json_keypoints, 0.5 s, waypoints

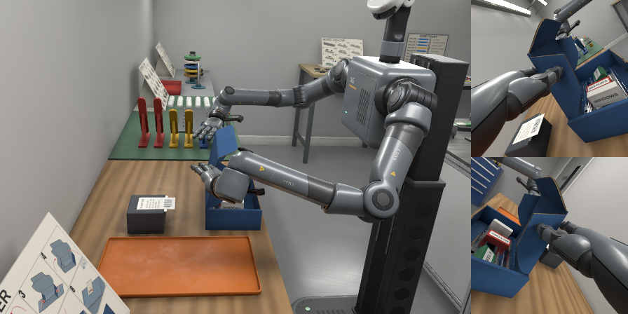R 582 -224 144, 18 44 -88, 31 83 47, 47, tips 71 87 86, 34 145 93, 6 156 97, -22 147 93. L 594 157 139, 14 -45 -88, -24 85 -47, 46, tips 72 -87 86, 33 -143 96, 6 -156 98, -22 -147 93. Base. Camera 665 1212 693, -12 -92 -37, -99 10 5
{"right": {"points": [559.8, -276.2, 249.4, 571.3, -251.7, 127.7, 592.1, -196.1, 159.5], "thumb": [71.4, 87.1, 86.3], "index": [33.7, 145.5, 92.9], "middle": [5.6, 156.2, 96.9], "ring": [-22.3, 147.5, 92.9]}, "left": {"points": [577.1, 210.7, 245.0, 585.9, 184.9, 123.6, 601.4, 128.8, 154.5], "thumb": [71.5, -87.1, 86.0], "index": [33.4, -143.2, 96.2], "middle": [5.6, -155.8, 97.6], "ring": [-22.3, -147.5, 93.0]}, "base": [0.0, 0.0, 0.000]}

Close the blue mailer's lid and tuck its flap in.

{"right": {"points": [555.8, -252.3, 247.8, 566.7, -228.3, 125.8, 587.3, -171.3, 158.3], "thumb": [71.0, 86.4, 86.2], "index": [33.7, 146.2, 92.1], "middle": [5.6, 156.2, 97.0], "ring": [-22.0, 147.5, 93.0]}, "left": {"points": [576.6, 194.2, 244.9, 585.0, 168.9, 123.2, 600.3, 111.6, 154.7], "thumb": [70.0, -87.5, 86.4], "index": [33.4, -147.2, 91.2], "middle": [5.6, -156.3, 97.1]}}
